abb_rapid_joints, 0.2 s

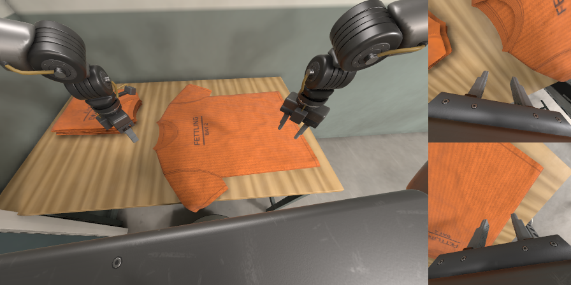R joints 129 46 -126 134 -67 15 -138, 398 -310 171, -1 1 -100, -76 -65 0, 49. L joints 120 31 -125 117 -63 15 121, 479 245 144, 0 0 -100, -76 -65 0, 49. Torso joints 683. Base. Head -8 56. Camera 120 -10 567, 55 -8 -83, -14 -99 0
T_ROB_R: MoveAbsJ [129.1,46.1,-125.8,134.1,-67.5,15.1,-137.6], vmax, fine, tool0;
T_ROB_R: g_MoveTo 49.1;
T_ROB_L: MoveAbsJ [120.1,31.4,-125.0,116.5,-62.8,14.8,121.0], vmax, fine, tool0;
T_ROB_L: g_MoveTo 49.1;
Set_torso [683.2];
Set_base [0.0,0.0,0.0];
Set_head [-8.1,56.1];

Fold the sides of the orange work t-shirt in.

T_ROB_R: MoveAbsJ [126.7,50.4,-128.0,131.9,-69.1,11.1,-135.5], vmax, fine, tool0;
T_ROB_L: MoveAbsJ [117.9,29.2,-124.7,118.1,-61.3,12.2,116.1], vmax, fine, tool0;
Set_base [0.1,0.0,0.0];
Set_head [-8.0,56.1];
